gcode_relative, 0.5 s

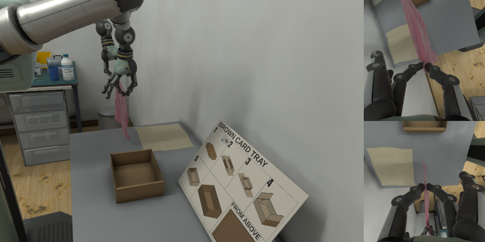R 446 -24 280, 0 6 -100, -100 0 0, 0, tips 0 -7 147, 23 78 145, 0 10 148, -23 87 141. L 445 184 280, 13 -40 -91, -88 38 -29, 0, tips 0 10 146, 23 -89 140, 0 -8 149, -23 -78 145. Base. Camera 228 -1029 670, 39 80 -45, 91 -40 8

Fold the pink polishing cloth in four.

T1 G91 G1 X-0.2 Y-1.3 Z-0.7 A0.0 B0.0 C0.0 S0.4
T2 G91 G1 X-0.3 Y-1.6 Z0.0 A0.0 B0.0 C0.0 S0.3
